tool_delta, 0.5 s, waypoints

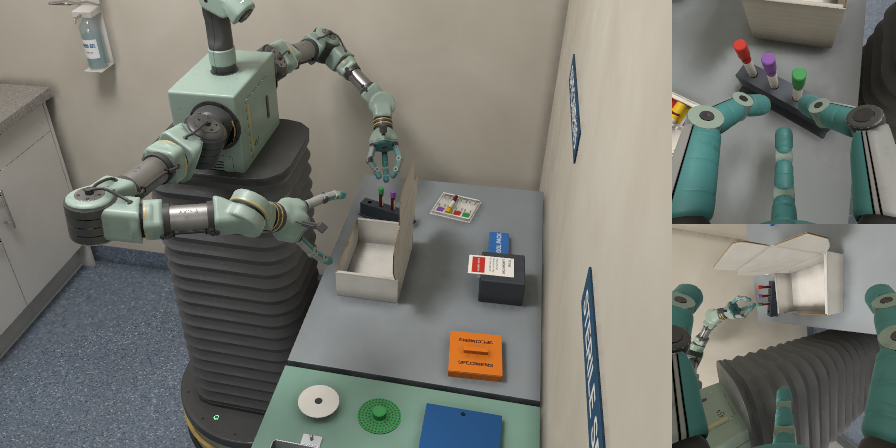R -72 851 1201, 52 57 63, -61 77 -19, 142, tips 0 -82 147, 71 41 147, -71 41 147. L 108 1077 1764, 1 62 -78, -89 -34 -29, 30, tips 0 23 147, 20 -11 146, -20 -11 146. Base. Camera 1191, -2 58 82, 100 4 0

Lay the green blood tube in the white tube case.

R501500500i500500500 L499518499496505493499i500500500m500500500 B500501500
